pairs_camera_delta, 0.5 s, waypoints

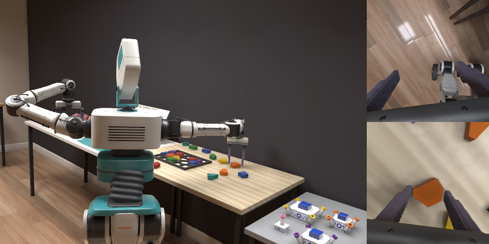R 332 259 2066, -5 98 19, -99 -7 12, 72. L -646 48 1831, -5 98 19, 91 -3 40, 128. Base. Camera 656, 5 -98 -19

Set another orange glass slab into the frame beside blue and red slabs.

R: position x=+0 y=+3 z=+0 | L: position x=+0 y=+0 z=+0
